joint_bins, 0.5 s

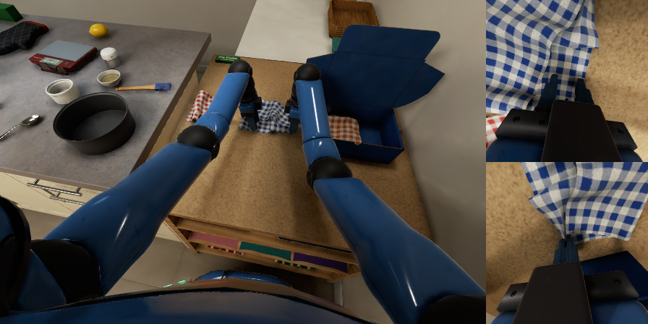R joints -9 51 56 0 -107 -69, 690 -116 29, 0 0 -100, 98 -20 0, 2. L joints -11 59 36 15 -94 -84, 713 35 16, -2 -25 -97, -99 10 0, 34. Torso joints 530. Base. Head 7 56. Camera 100 9 643, 55 7 -83, 12 -99 0

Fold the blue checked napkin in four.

128 128 129 128 128 128 14 122 125 135 128 125 135 92 128 128 128 128 128 128
